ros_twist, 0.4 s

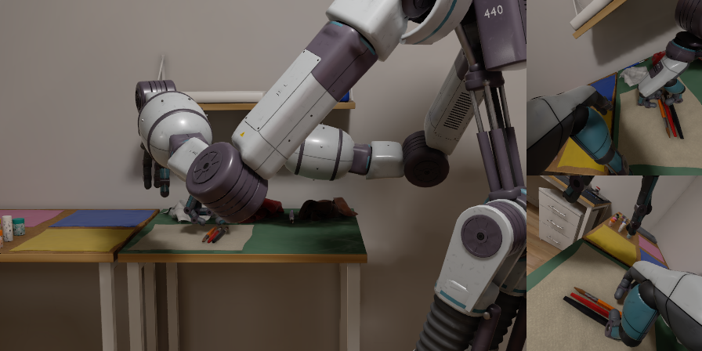R 699 84 789, 1 0 -100, 81 59 1, 12, tips 24 36 133, 26 81 136, 9 54 93. L 707 245 913, 1 0 -100, -89 46 -1, 119, tips 21 13 152, 30 -130 154, 6 -130 154. Base. Camera -784 1398 1202, 69 -71 -14, -72 -70 -1

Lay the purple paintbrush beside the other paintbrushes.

right_twist: {linear: {x: -0.062, y: -0.079, z: -0.002}, angular: {x: 0.00, y: -0.01, z: 0.03}}
right_gripper: {position: 0.012}
right_thumb: {thumb_x: 0.000, thumb_y: 0.000, thumb_z: 0.000}
right_index: {index_x: 0.000, index_y: 0.000, index_z: 0.000}
right_middle: {middle_x: 0.000, middle_y: 0.000, middle_z: 0.000}
left_twist: {linear: {x: 0.000, y: 0.000, z: 0.000}, angular: {x: 0.00, y: 0.00, z: 0.00}}
left_gripper: {position: 0.119}
left_thumb: {thumb_x: 0.000, thumb_y: 0.000, thumb_z: 0.000}
left_index: {index_x: 0.000, index_y: 0.000, index_z: 0.000}
left_middle: {middle_x: 0.000, middle_y: 0.000, middle_z: 0.000}
cmd_vel: {linear: {x: 0.000, y: 0.000}, angular: {z: 0.000}}
